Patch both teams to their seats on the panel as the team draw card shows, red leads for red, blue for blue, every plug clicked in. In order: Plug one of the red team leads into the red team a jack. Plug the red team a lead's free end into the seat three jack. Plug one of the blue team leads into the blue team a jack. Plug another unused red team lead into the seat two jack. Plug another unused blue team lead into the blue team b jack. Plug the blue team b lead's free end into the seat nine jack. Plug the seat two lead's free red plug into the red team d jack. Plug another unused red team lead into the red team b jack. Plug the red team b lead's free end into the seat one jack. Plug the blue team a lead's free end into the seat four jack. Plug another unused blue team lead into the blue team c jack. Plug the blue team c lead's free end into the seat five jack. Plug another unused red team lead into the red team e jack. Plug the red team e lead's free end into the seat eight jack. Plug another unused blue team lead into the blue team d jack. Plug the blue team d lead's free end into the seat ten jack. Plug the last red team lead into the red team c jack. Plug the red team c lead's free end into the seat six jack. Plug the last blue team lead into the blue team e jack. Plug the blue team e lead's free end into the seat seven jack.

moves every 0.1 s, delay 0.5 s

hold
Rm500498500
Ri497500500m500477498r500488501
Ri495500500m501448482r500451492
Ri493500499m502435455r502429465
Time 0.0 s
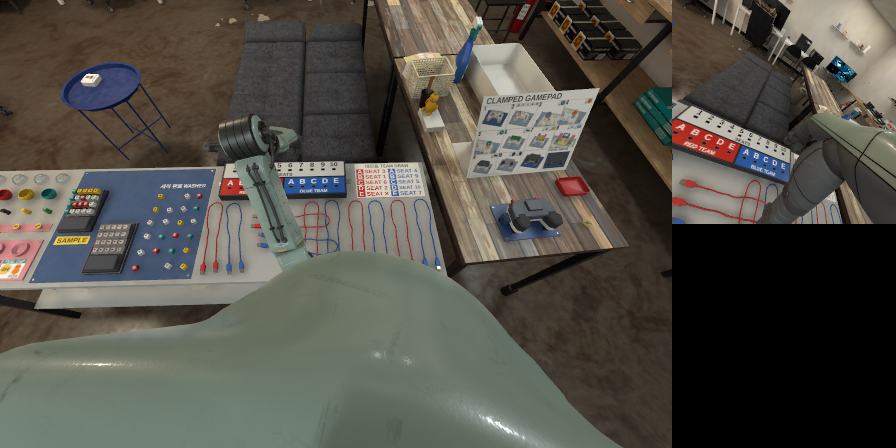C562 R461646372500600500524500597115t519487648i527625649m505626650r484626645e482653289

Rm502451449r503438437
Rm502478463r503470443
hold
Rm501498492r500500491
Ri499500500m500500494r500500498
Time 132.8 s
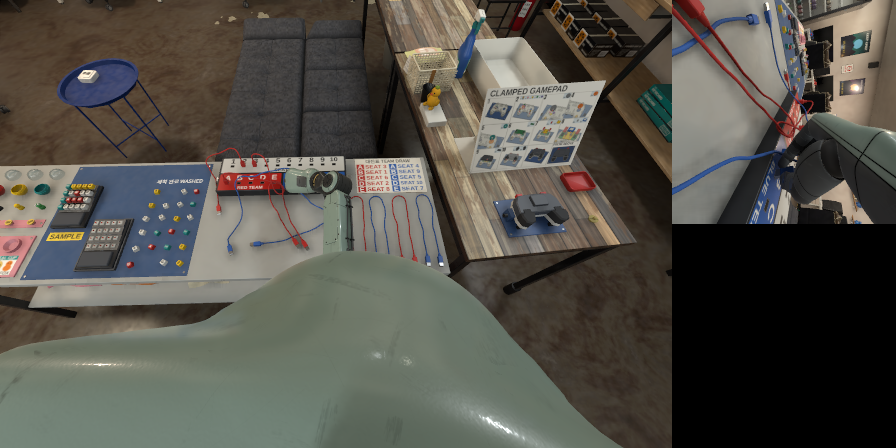C562 R467703403497573568400495501000t510550645i521573650m508554576r487551568e501658282

R500488502511499498500t500499500
R499484502508499498500t498502500m500500503
R500485502505500499500i499501500m500500503
R500491501502500500500t499502500
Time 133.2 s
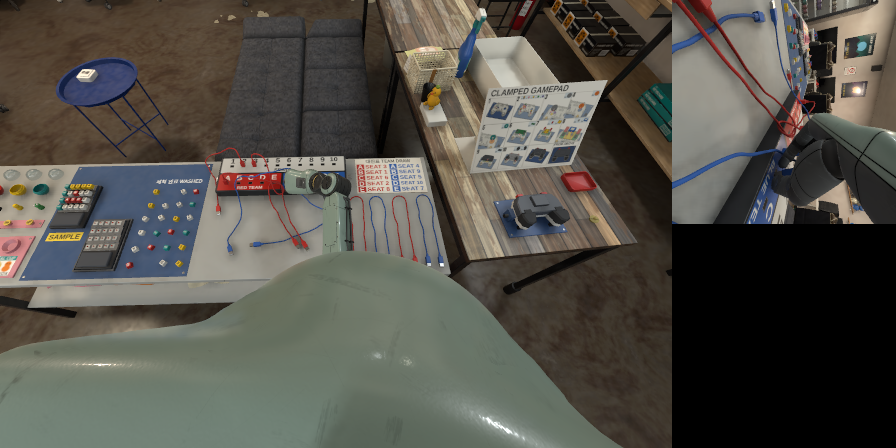C562 R467702402498569572400497500007t520538649i521574650m508553584r487548578e501659279

R500497500m500500502
hold
hold
Rt500503499i500499500
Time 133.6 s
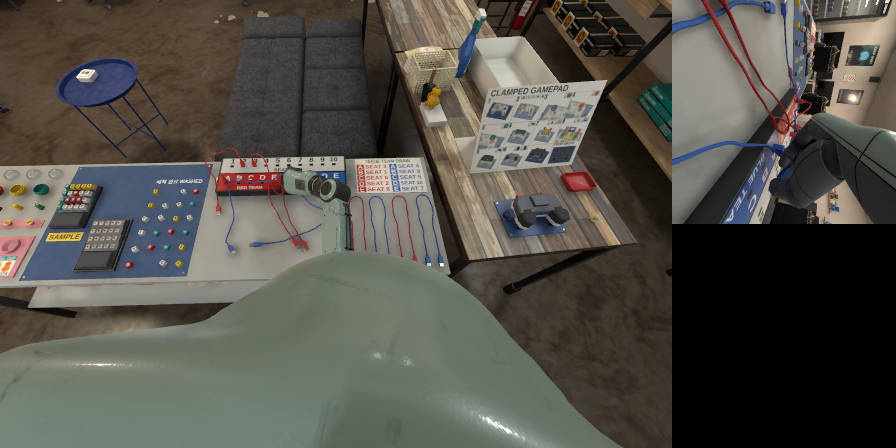C562 R467697403499558581400501498010t520536649i521575650m508553587r487548580e501660274

Rt500506499i501496500
Rt500506500
Ri500496500
Rt499503500i500496500
Rt499500500i499500500
Rt501511497i502490497m500500498r500500499
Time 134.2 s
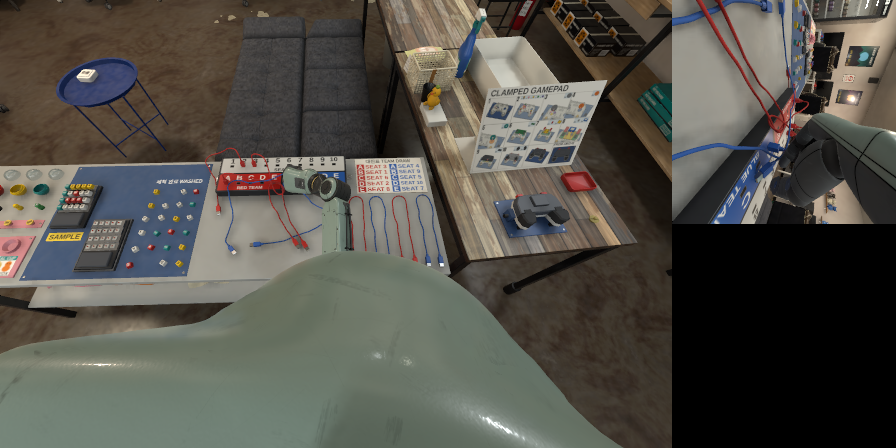C562 R467695403499557582400501498008t520537649i521575650m508553589r487548580e501660274

Rt500501500i500499500m499500500r500500501
Rt501506498i501494498r500500499
Rt501515494i502485494m500500497r500500497
Rt500498501i500502501m500500501r500500501
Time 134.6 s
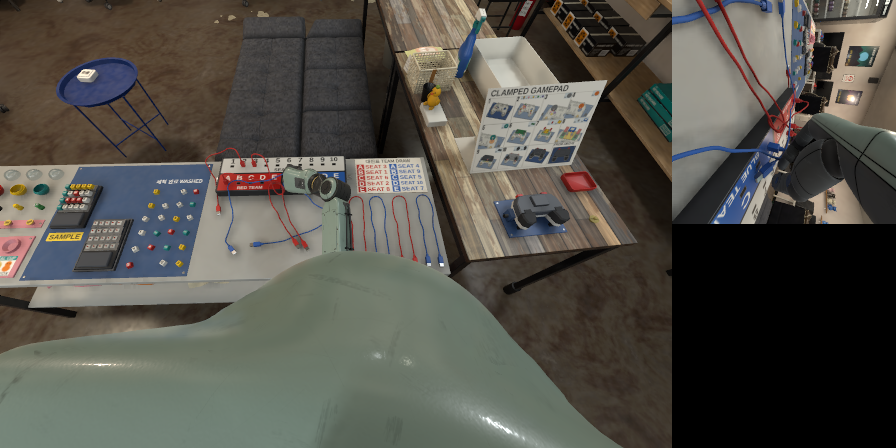C562 R467695403499557582400500498000t520543649i521571650m508553589r487548580e501660274

Rt500499500i500501500m500500497r500500498
Ri500502501m500500497r500501497
R500502500t500497501i500502501m500500501r500500501
R500505500
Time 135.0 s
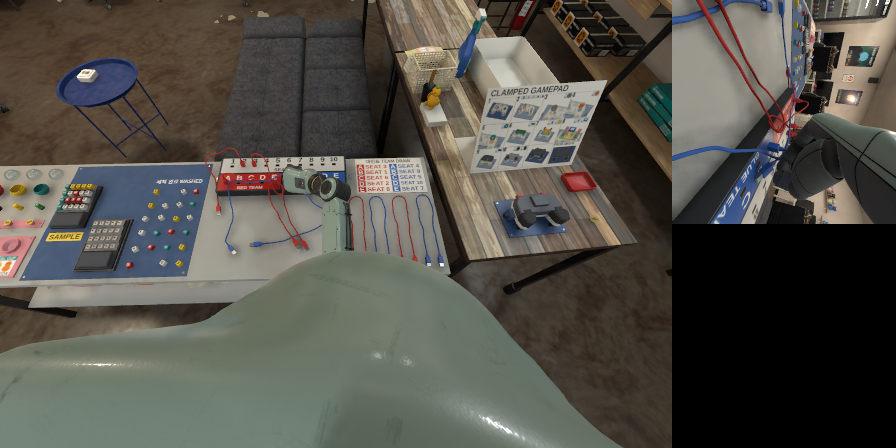C562 R467695403499557582400500498000t520548648i522566649m508553589r487548580e501660274

R501506500m500500503
R501506499m500500502
R501506499m500500501
R501507500
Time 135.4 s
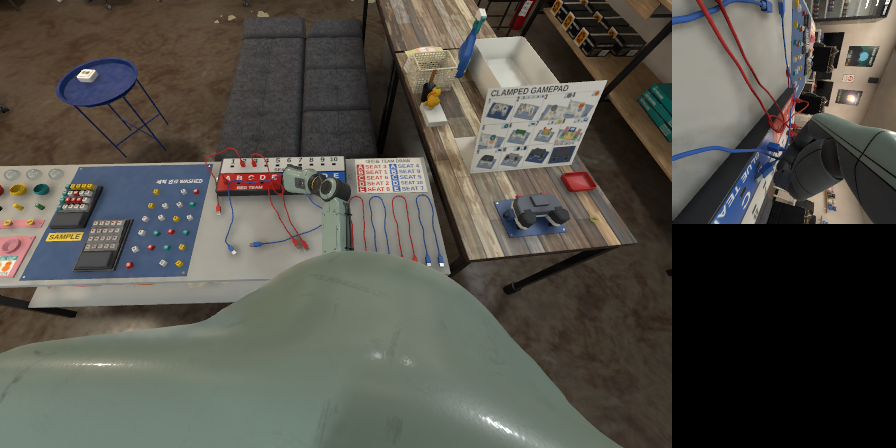C562 R467695403499557582400500498000t520548647i522566649m508553586r487549576e501660274

R501507500
R500506500
hold
R500501499
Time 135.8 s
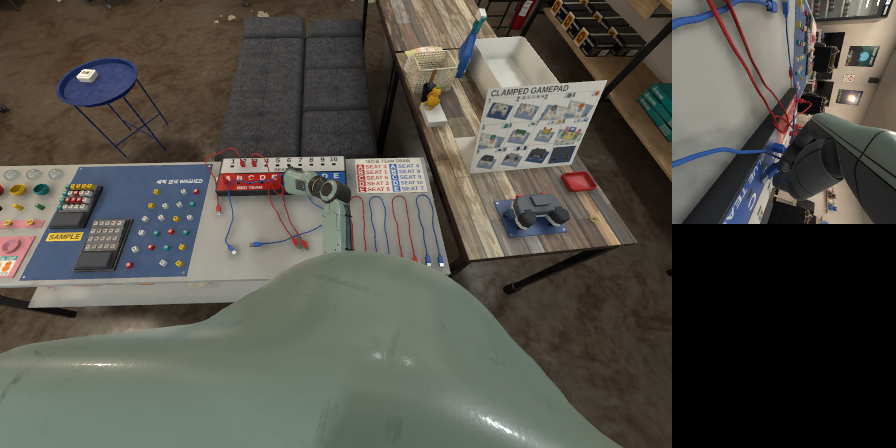C562 R468698403499557582400501498000t520545649i522568650m508552589r487548580e501660274

Ri499500500
R500500500
hold
hold
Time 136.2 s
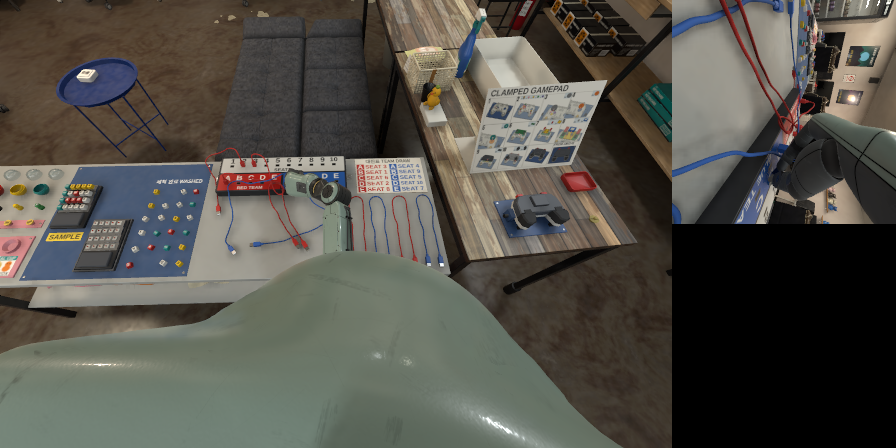C562 R468701403499557582400500498000t520545649i522568650m508552590r487548580e501660274

Rt500499500
Rt500496500i500504500
Rt500492500i499508500
Rt500491500i499509500
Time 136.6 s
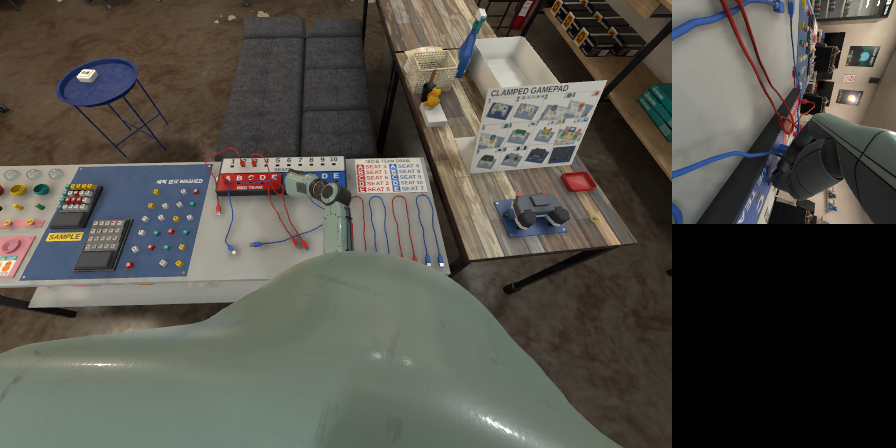C562 R468701403499557582400500498000t520545649i522568650m508552590r487548580e501660274

Ri499508500
Ri499506500
Ri499505500
hold
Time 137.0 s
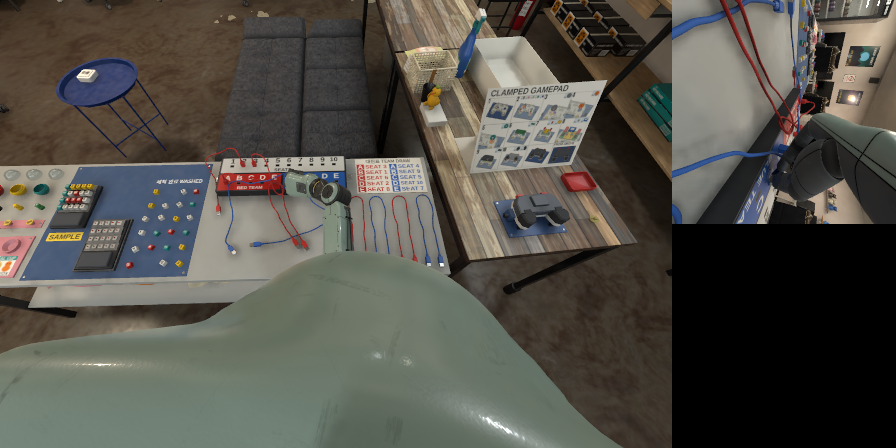C562 R468701403499557582400500498001t519542649i522570650m508553590r487548580e501660274

hold
hold
hold
R500498500i499501501
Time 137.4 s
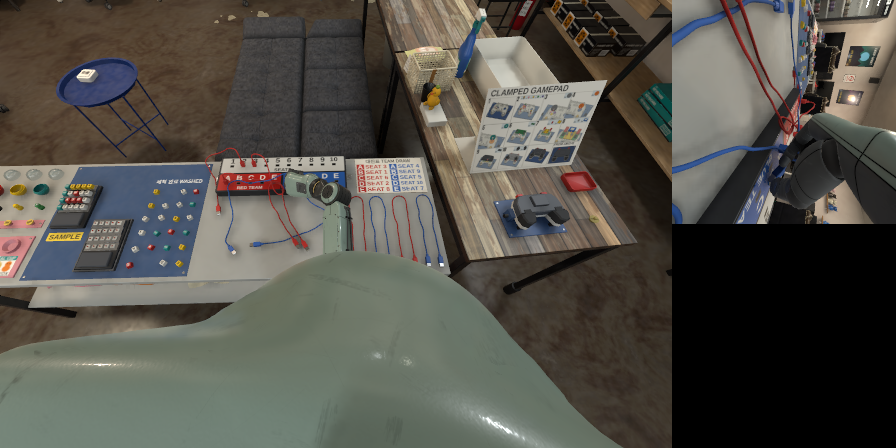C562 R468701403499557582400501498011t519535649i521577650m508553590r487548580e501660274

R500496500i499500501
R500493497
R500489494i500499500
R500484488
R500479482i500499500
R501473476
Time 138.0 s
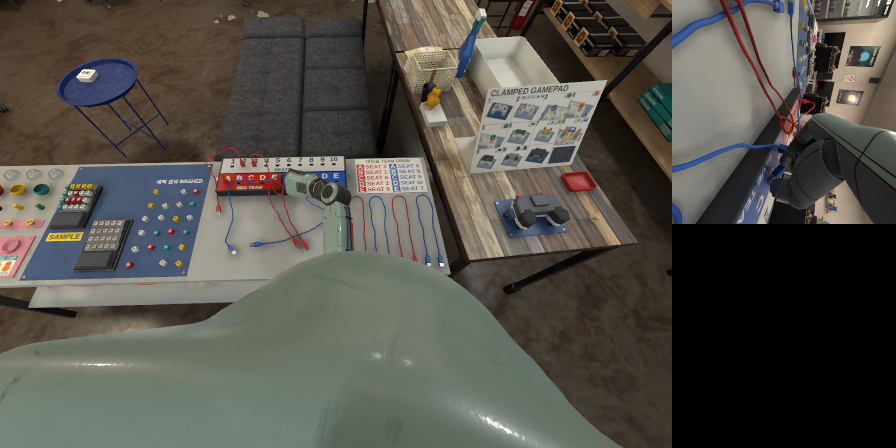C562 R468700403499557582400501498012t519535649i520579650m508553590r487548580e501660274

R501468472
R499465480498503500500i500499499
R496465495495506499500
R493474519493509498500
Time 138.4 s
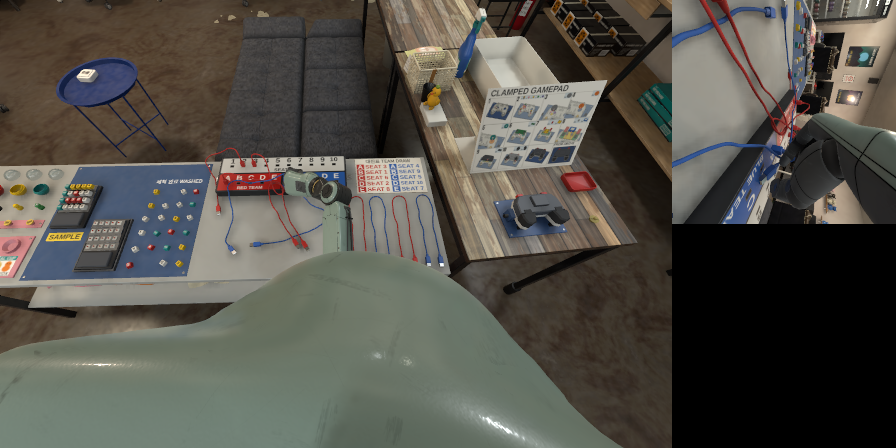C562 R468694399499557582400501498012t519535649i520579651m508553590r487548580e501662269

R491488542491512497500
R490495550490513497500
R490497548491512497500
R492497541493510498500
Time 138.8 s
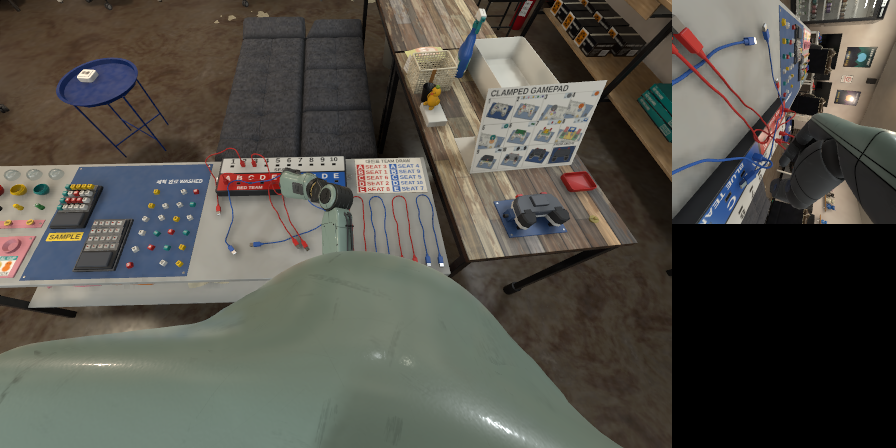C562 R468682390500558581400500500011t519535649i520578651m508553590r487548580e501663263

R493498534495507499500
R495499528496505499500
R496500523
R497500514500501500500
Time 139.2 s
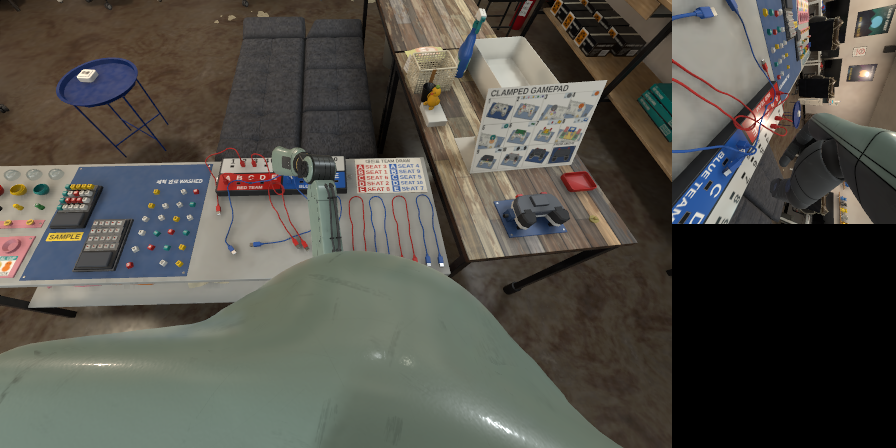C562 R465675404516568572402505517011t519535649i521577650m508553590r487548580e497658280

R499500505
hold
hold
hold
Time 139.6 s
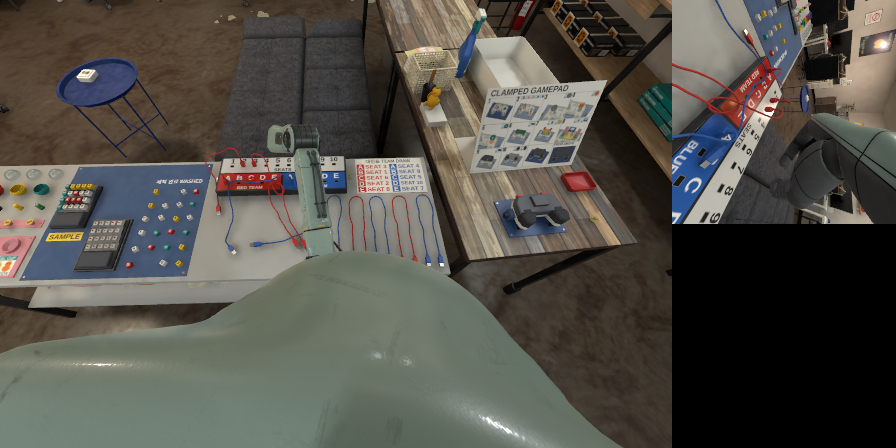C562 R463674420526574562405510528011t519535649i521577650m508553590r487548580e492650298

R503503494499506502500
R506505488499513503500
R505504488499518504500
R504503492498522506500
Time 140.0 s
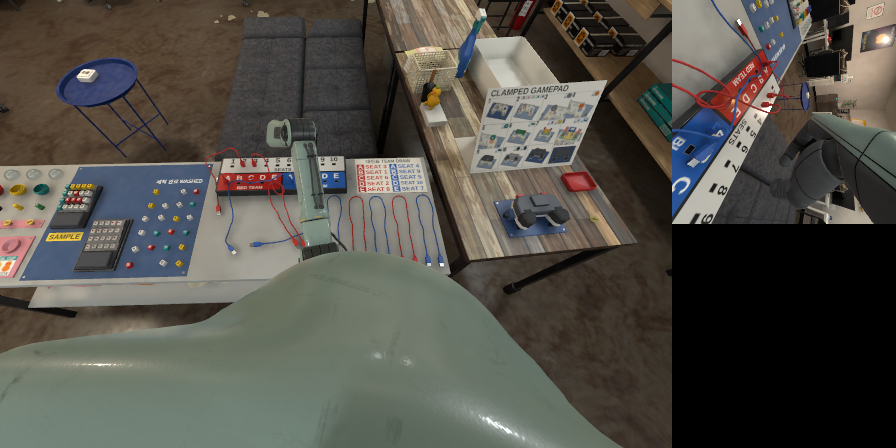C562 R462674423527574562405510529011t519535649i521577650m508553590r487548580e491648301

R503503494498523506500
R503503494498523506500
R502503494498524506500
R503502494498524506500
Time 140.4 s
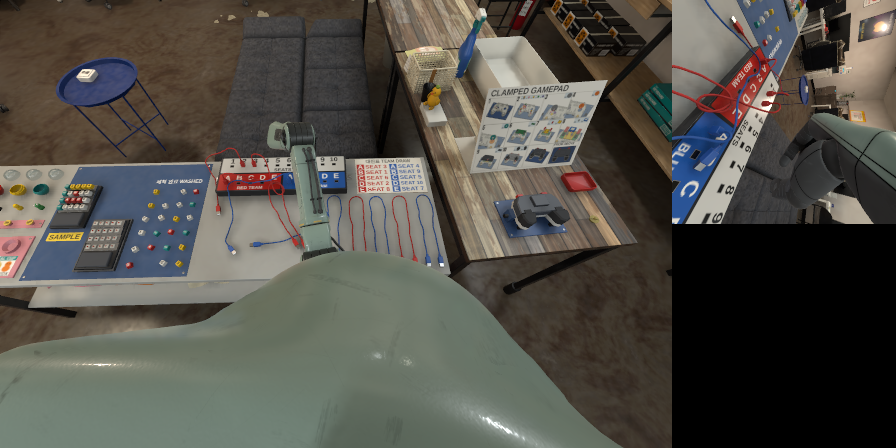C562 R463676420531575558408508538011t519535649i521577650m508553590r487548580e491650298

R503502495498523506500
R503503496498523506500
R503504496498524505500
R503504495498524505500
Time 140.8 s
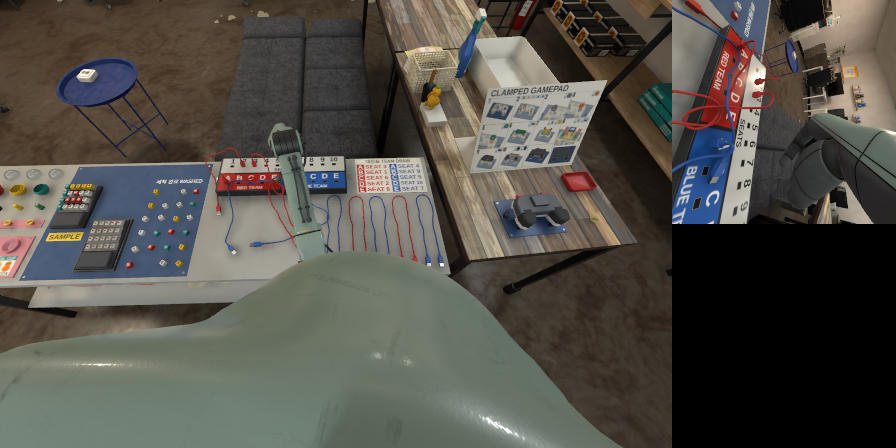C562 R466677416541580543426502567011t519535649i521577650m508553590r487548580e489651294

R503505495498523506500
R504505496498522506500
R503506497498519505500
R502507497499515503500
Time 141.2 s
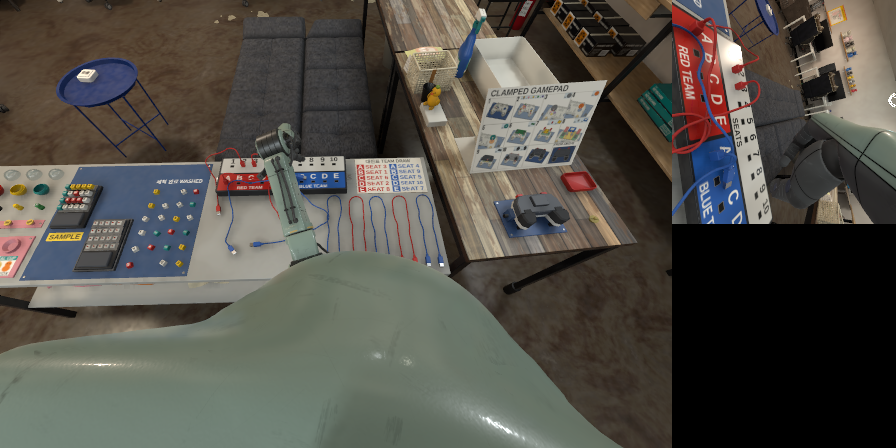C562 R467679414545586525455498589011t519535649i521577650m508553590r487548580e485650296

R502508496499510502500
R503509496499506502500
R502506498500503501500
R501502499
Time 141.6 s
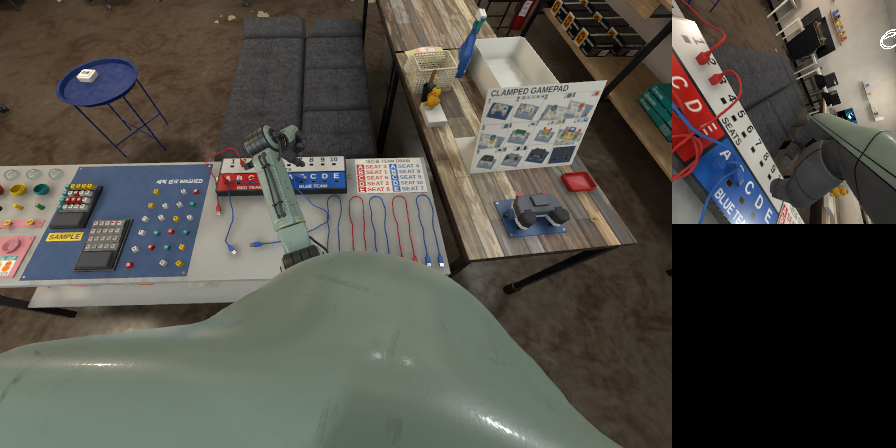C562 R469681411543590506489499599011t519535649i521577650m508553590r487548580e481647299

hold
hold
hold
R497512500502499503500
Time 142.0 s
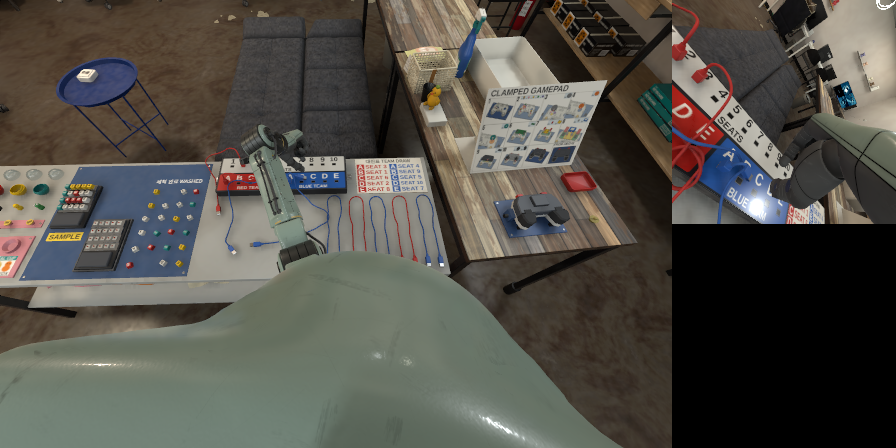C562 R470685409539592497507500600011t519535649i521577650m508553590r487548580e480646301

R494524500503499505500
R493528499503499506500
R492525500503499506500
R493520499502500503500
R495513499
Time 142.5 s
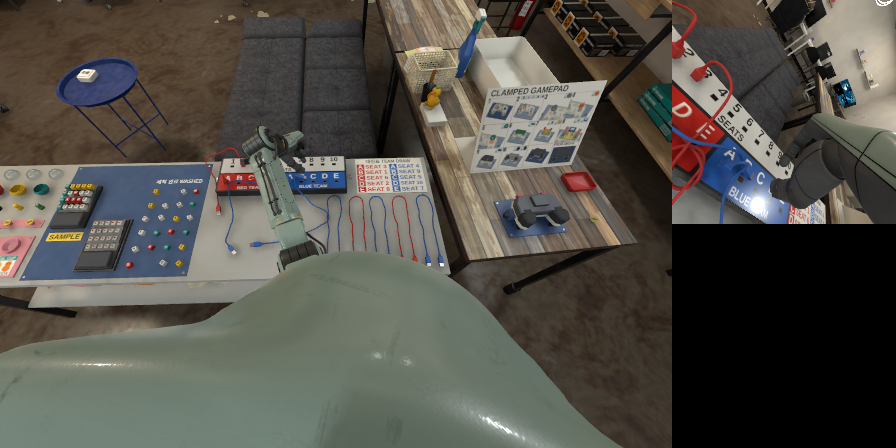C562 R470685408539592497507500600011t519535649i521577650m508553590r487548580e480646301

R497506500
hold
hold
hold
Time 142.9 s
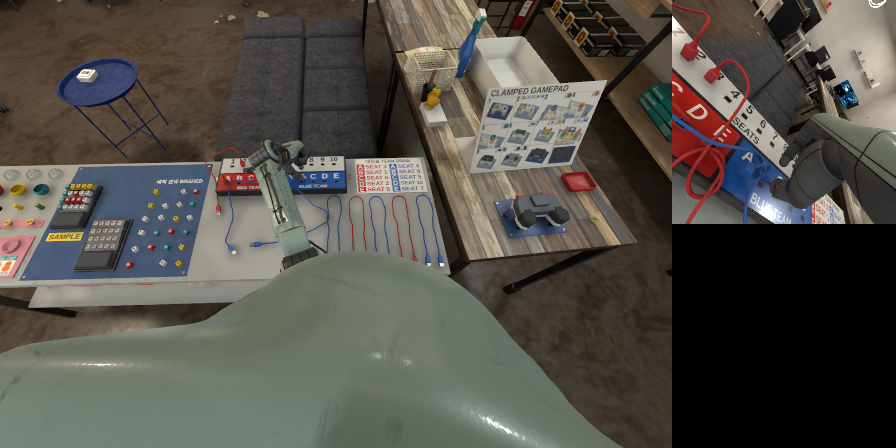C562 R466696409532595502506496600011t519535649i521577650m508553590r487548580e482649297

Rt500502500
Rt500505500i500497500
hold
Rt500505500i500496500
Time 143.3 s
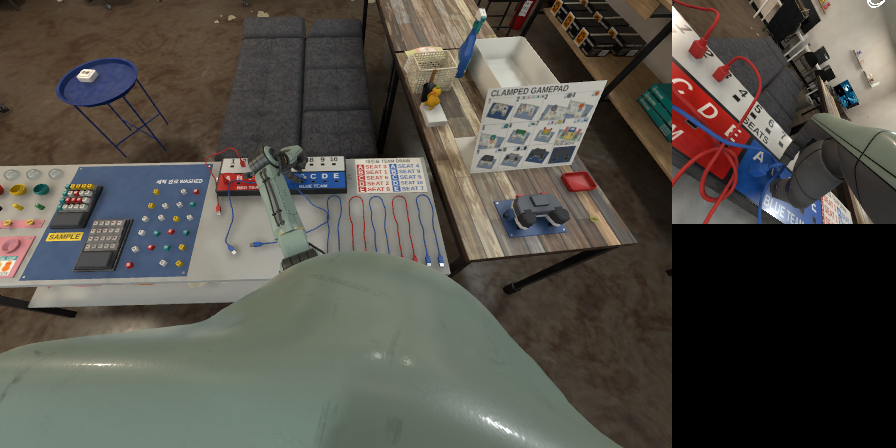C562 R465700409531595502506495600011t519535649i521577650m508553590r487548580e481649297

Rt500505500i500496500
hold
Rt500502500i501496500
Rt500504499i500496499m500500499r500500499
Rt501509497i502491497m500500496r500500497
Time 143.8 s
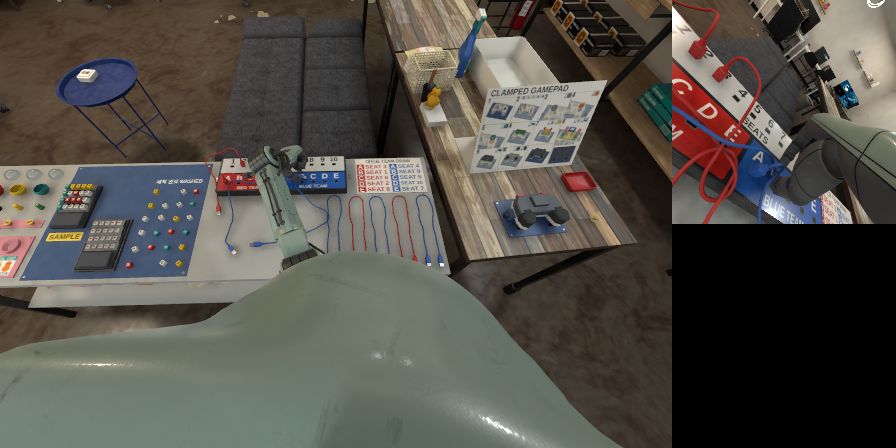C562 R465700409531595502506495600006t520539649i521575650m508553590r487548580e481649297

Rt501514495i502488496r500500496
Ri502488496m500500496
Rt501514495i501487496m500500496r500500496
Ri502487496m500500496
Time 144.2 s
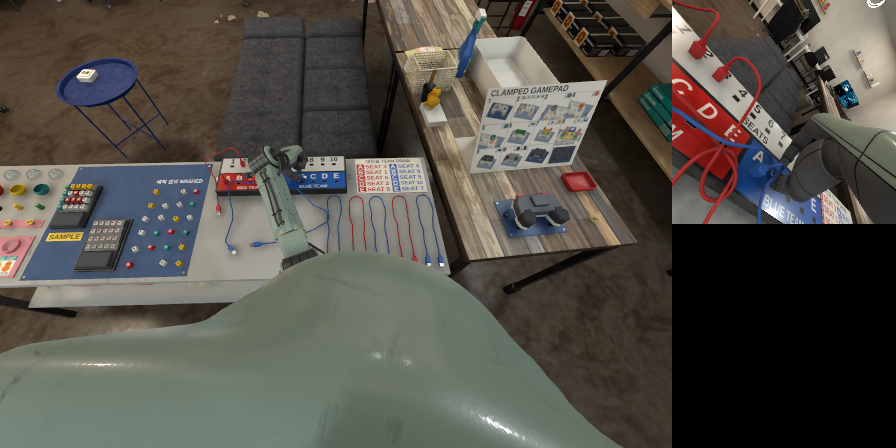C562 R465700409531595502506495600002t520541649i521572650m508553590r487548580e481649297

Rt502514496m500500496r500500497
Rm500500496r500501497
hold
Rm500500497r500501497
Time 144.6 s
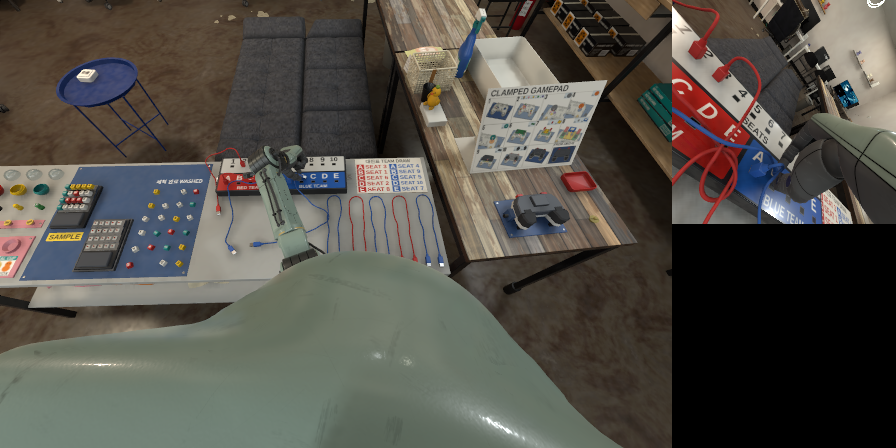C562 R465700409531595502506495600000t519543648i521571650m508553585r487548575e481649297

R500498500m500500497r500501497
R500491500
R501484500501501501500m500501497r500501498
R502482499502508504500
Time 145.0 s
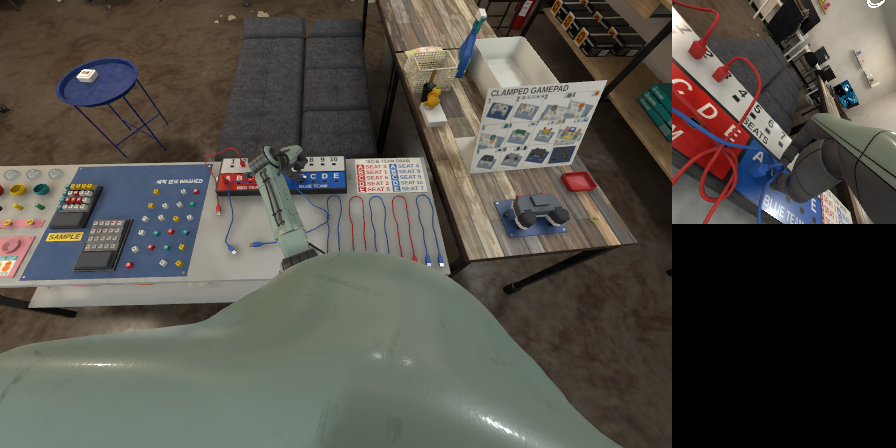C562 R465700409531595502506495600000t519543648i522571650m508553580r487549572e481649297

R503484497504515507500
R503486497505518508500
R503489497505520509500
R503490498506521510500
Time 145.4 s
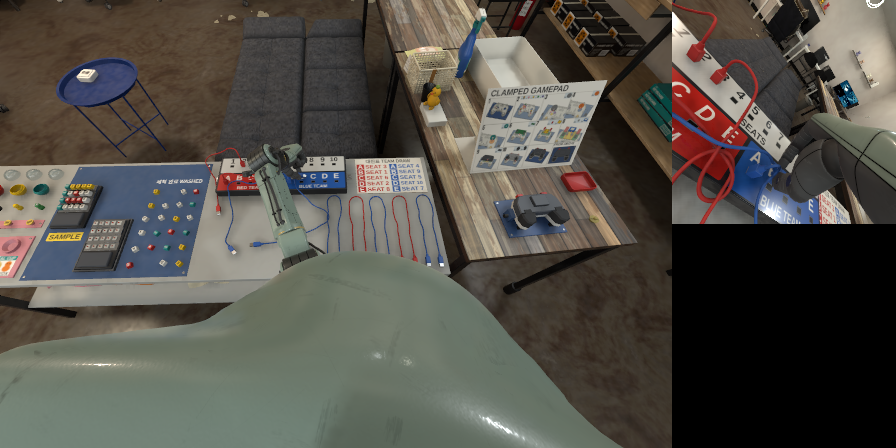C562 R465697409531595503507495600000t520543649i522571650m508553577r487550569e481649297

R504492497506521510500
R504492496506521509500
R503492496505521509500
R503493496505521509500
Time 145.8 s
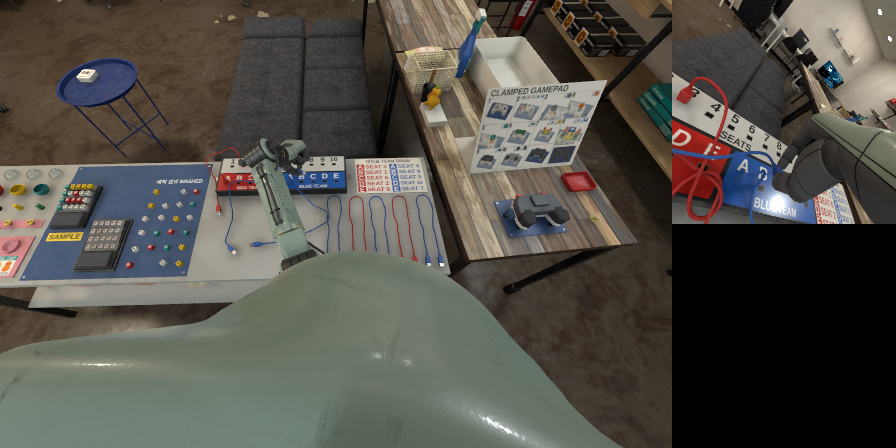C562 R466691407521598503530491595000t520543649i522571650m508554575r487551568e481649296

R504493496506521509500
R504493496506521510500
R504493495505521510500
R504494495505520509500
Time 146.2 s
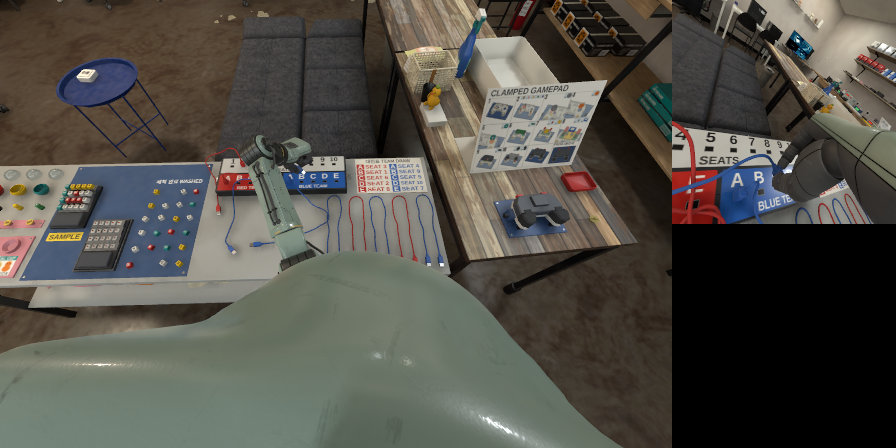C562 R467687406507599508560489579000t520543649i522571650m508554575r487551568e481649296

R504496494505520509500
R505498493505521510500
R506499492506521510500
R506502492505520509500
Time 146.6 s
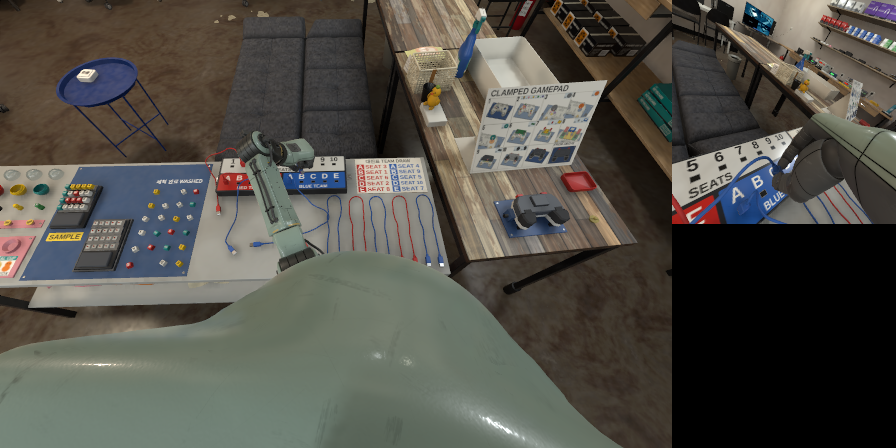C562 R468684405496598517584494554000t519543649i522571650m508554575r487551568e480648297

R505506493505519509500
R503508495504517508500
R502508497503514506500t503514496r500501499
R501509499502509504500
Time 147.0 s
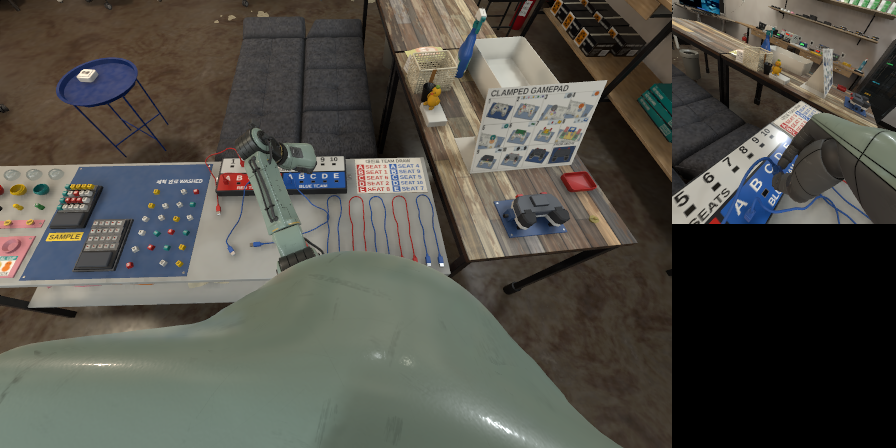C562 R469682402488595529597504525000t519543649i522571650m508554575r487551568e480648297

R500510499501505502500
R500507499
hold
hold
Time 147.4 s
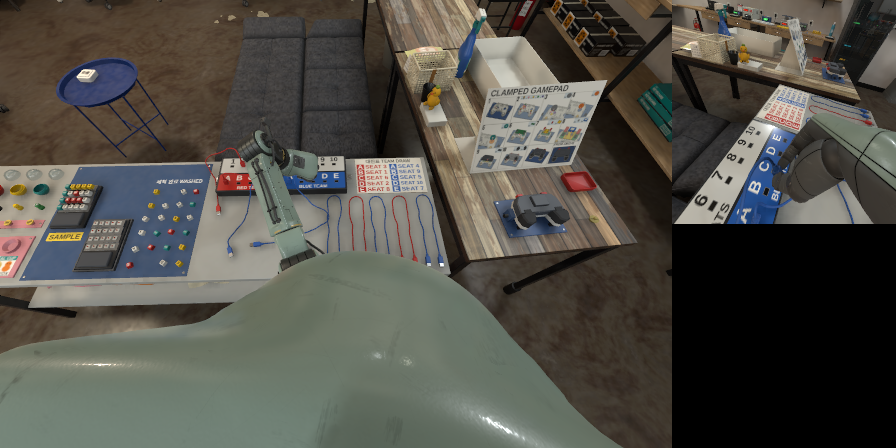C562 R471684400486591540599516498000t519543649i522571650m508554575r487551568e481649297

hold
R497505504501499500500
R494511508501498499500
R493515509500498499500
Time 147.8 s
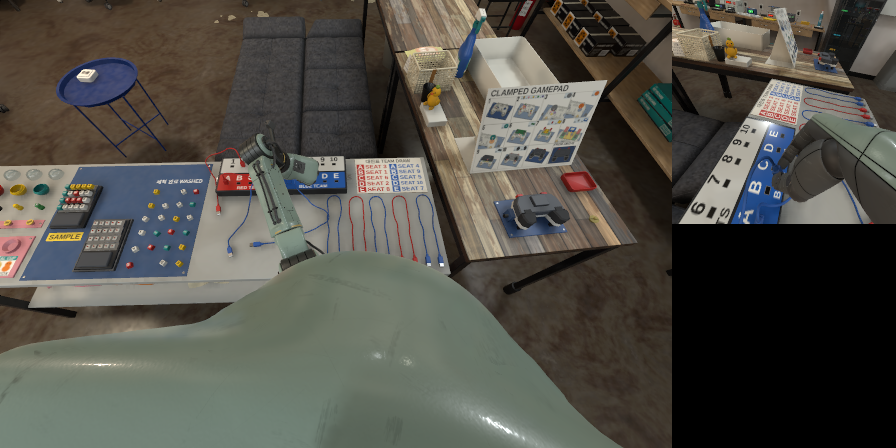C562 R471688400486590542598519491000t520543649i522571650m508554575r487552567e481649296

R494516508
R496514506
R498511504
R500508501
R501506500
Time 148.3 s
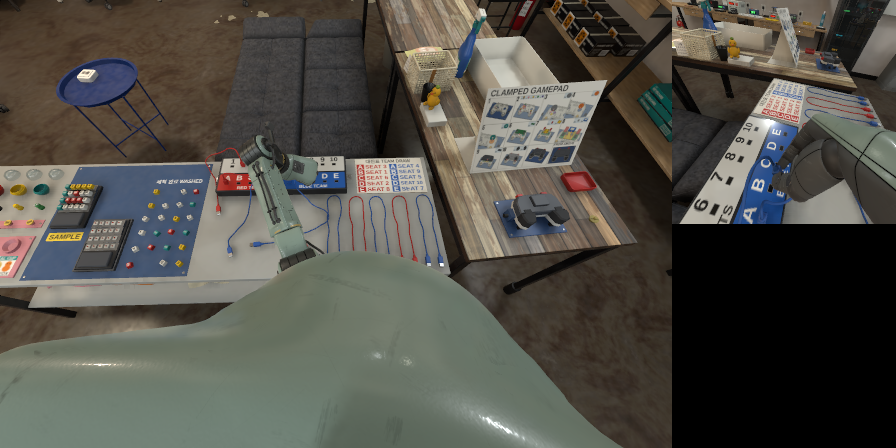C562 R470690402486590542598518493000t520543649i522571650m508554575r487552567e480648297

R502503501
R502502503
R503502503501500499500
R502501503503500497500
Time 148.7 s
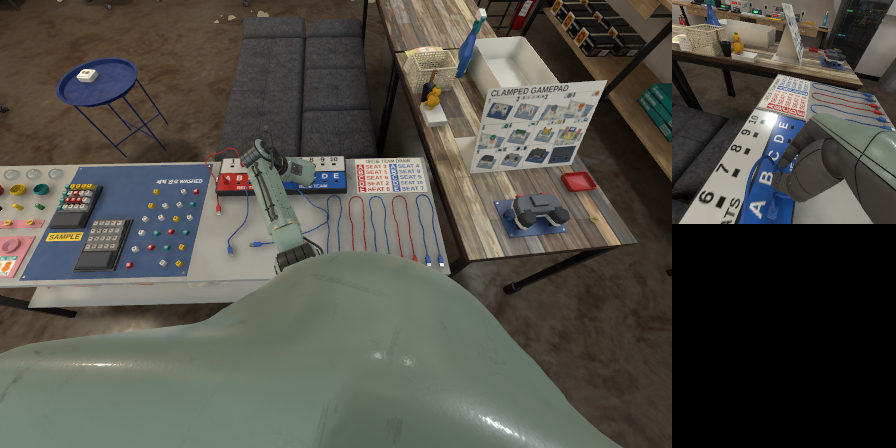C562 R468697405486590542598518494000t520543649i522571650m508554575r487552567e479646299

R499501499506501493500
R496501496510502488500
R494503495513504487500
R495504494515506489500
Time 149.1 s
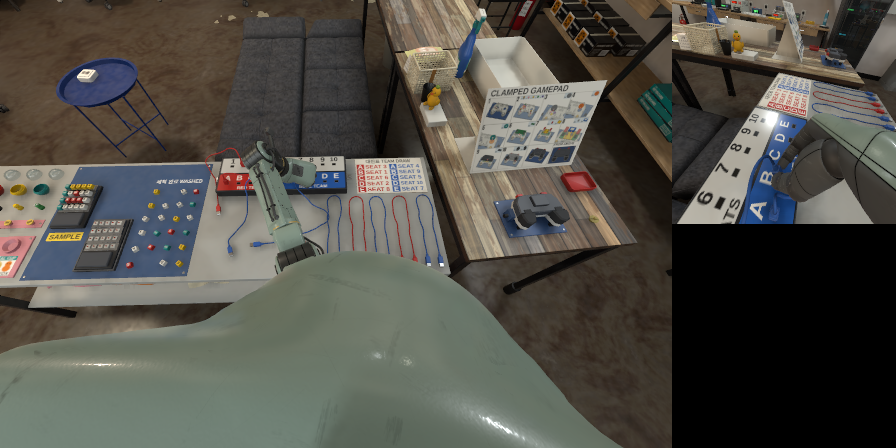C562 R469698405486590542598518494000t521543649i522571650m508554575r487552567e479646300

R496505493514504493500t499514495
R497506493512500497500
R500508493510494500500
R502508493507488501500
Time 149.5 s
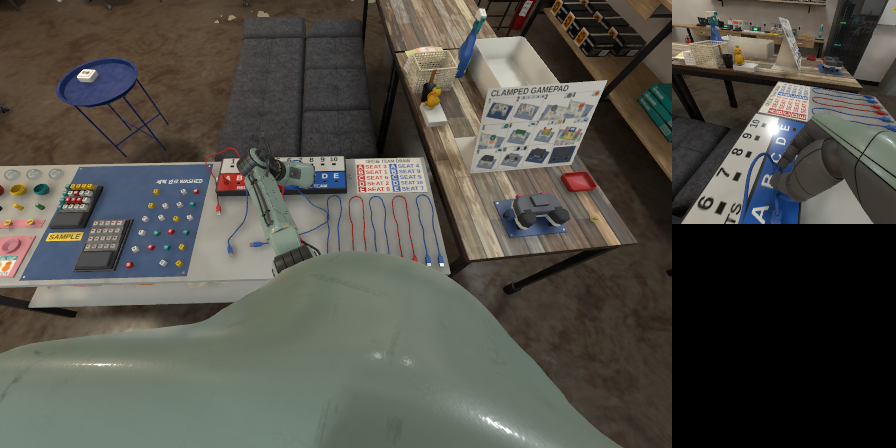C562 R469698405496586550599508494001t522543649i522571650m508554575r487552567e477647297

R503507496502485500500
R503505500497487500500
R500502501496495500500
R497502500496502500500
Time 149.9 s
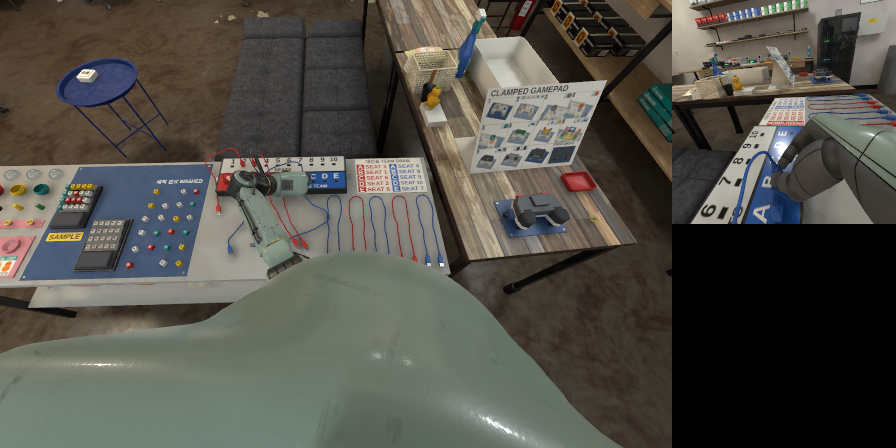C562 R467699404508574567599499489000t522544649i522572650m508554575r487552567e475650292

R495502501497505500500
R495502501499505500500
hold
hold
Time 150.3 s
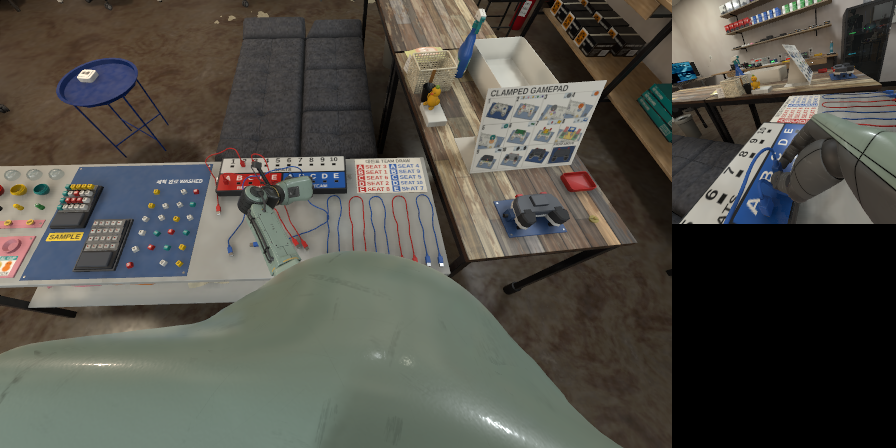C562 R467700402494571570600500508000t522544648i522572650m508554575r487552567e482656282

hold
hold
hold
R501501500499501500500t501521493i503478492m500500501r500500501
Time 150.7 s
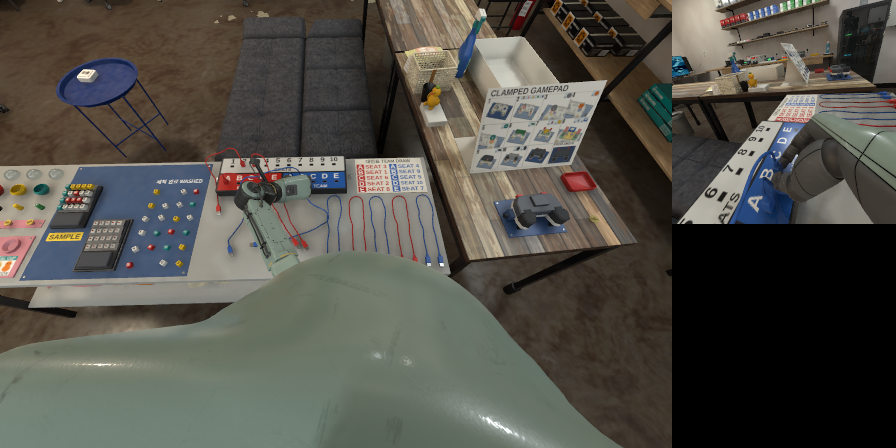C562 R466701402498573568600500503000t521544648i522572650m508554575r487552567e479654285

R504502500t502528489i505471488
R505503500500494501500t502529488i505470487
R506504499500489501500
R504503499500498500500
R501501501500511500500m500500499
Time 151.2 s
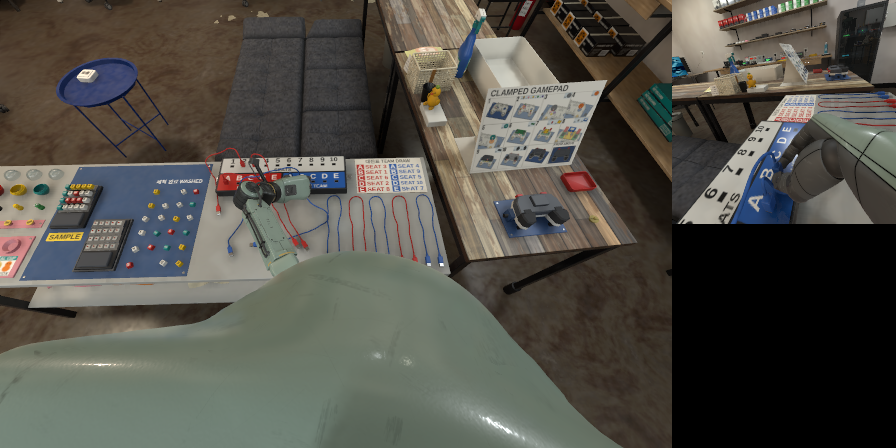C562 R466701402499573568600500502000t521544648i522572650m508554575r487552567e479654285

R498501503499517500500
R498501503499516499500
R500501502499503499500
R503501502500489500500
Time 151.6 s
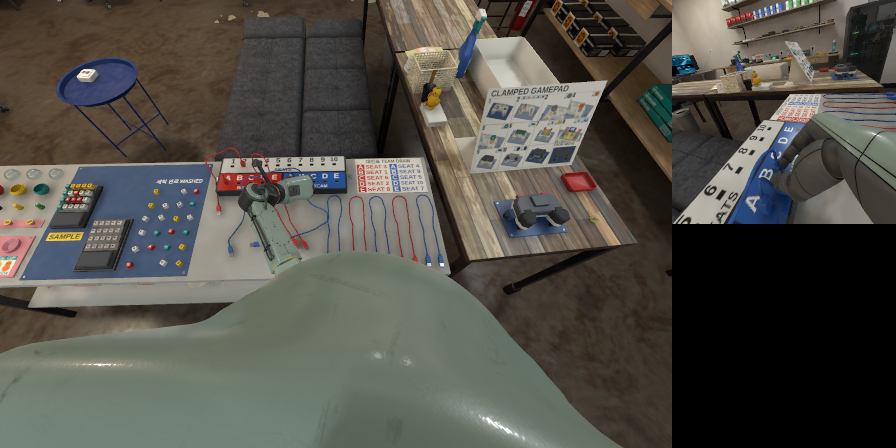C562 R468701402493574567600500510000t521544648i522571650m508554576r487552568e482656282

R504501501500483500500
R503501501500484500500
R500501501500497500500
R497501500500511500500
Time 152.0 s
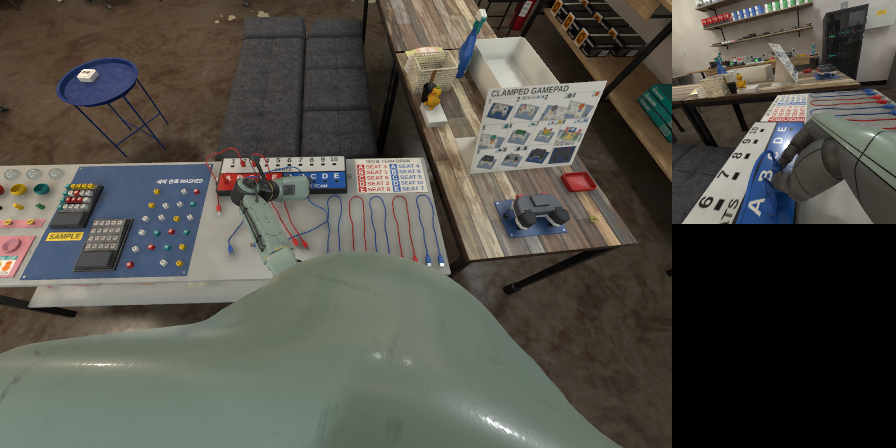C562 R467701402506573568600500490000t520544648i523571650m508554575r487552568e476651290

R496501500500517500500
R497501499500515500500
R501501499499503500500
R505501498499489500500
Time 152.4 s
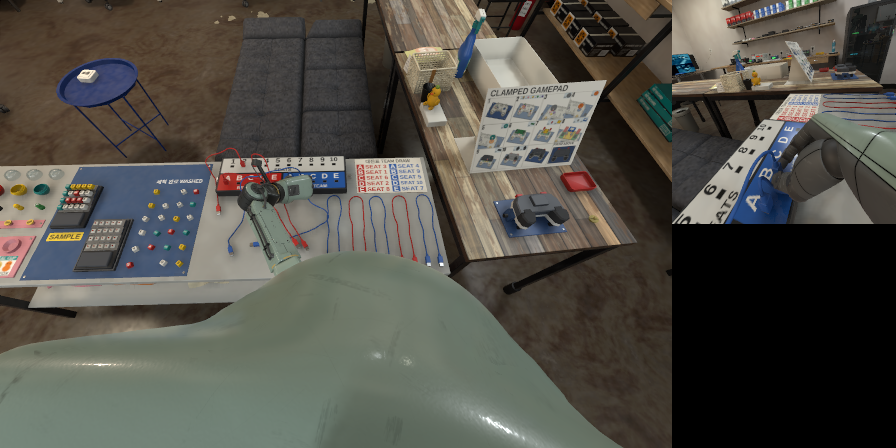C562 R467702402493574567599500510000t521544649i523570650m508554575r487552568e481655283

R507501499500483500500
R507501500501484500500
R503501500500497500500
R499500501500509499500
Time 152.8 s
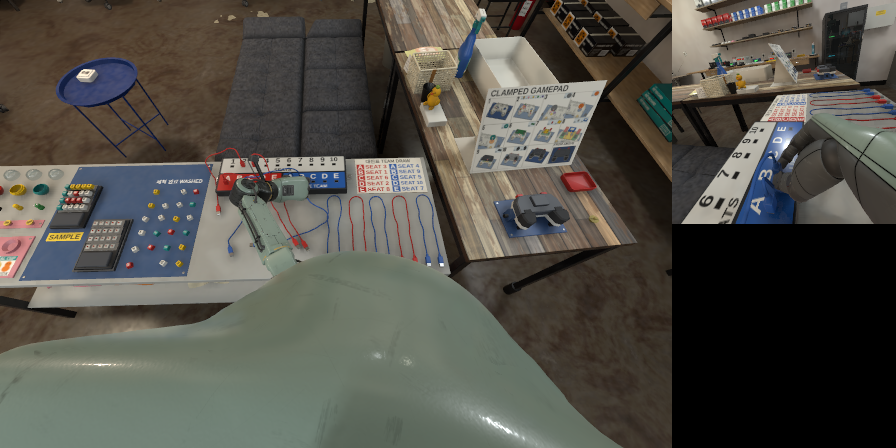C562 R467701402506573568600500490000t519544648i523571650m508554575r487552568e476651290

R498500502500506499500
R499500501500499500500
R498500500500499500500
R496500500500502500500
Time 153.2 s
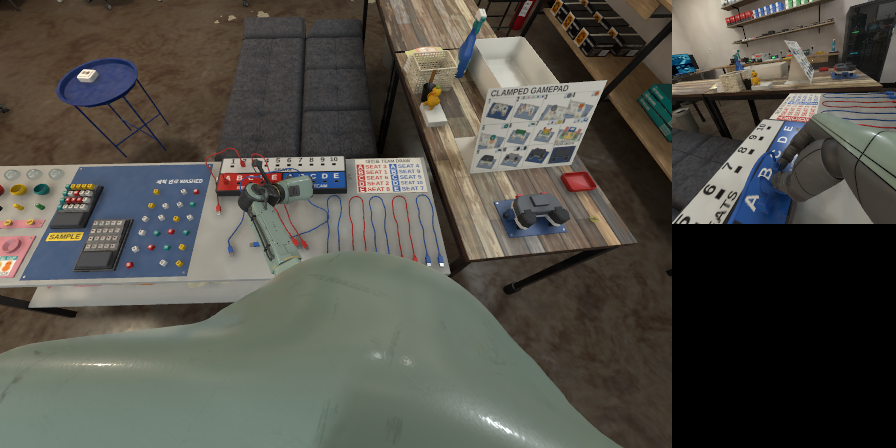C562 R467702402493573567599501510000t521543649i523570650m508554575r487552568e482656282

hold
hold
hold
R501503501t505540480i506462479
